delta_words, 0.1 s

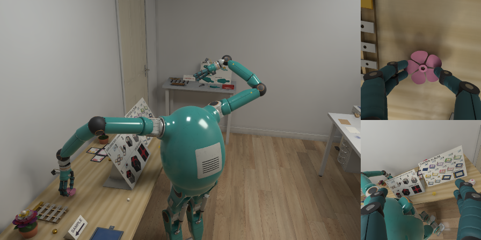R 121 515 1849, -87 50 -4, 19 40 90, 126, tips 0 -75 146, 12 74 147, -12 74 147. L -630 1031 1245, -2 100 -5, 12 6 99, 50, tips 0 34 145, 12 -32 147, -12 -33 147. Base. Camera 1068, 1 42 91, 100 -1 0

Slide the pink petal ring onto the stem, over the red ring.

R right 1t500500500i500500500m500500500 L right 1 up 28 away 7 tipnear 1 ccw 2 tipleft 6 close 15t500496500i500503500m500503500 B500500500
